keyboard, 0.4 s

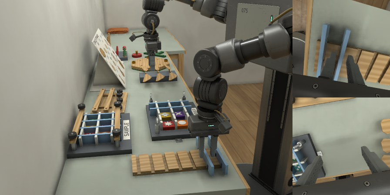R 11 381 1286, 0 100 0, -8 0 100, 85. L 166 496 728, 0 100 0, -100 0 -9, 24. Base. Camera 1304, -1 39 92, 100 4 0

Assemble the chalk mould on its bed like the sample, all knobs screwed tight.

L> f8
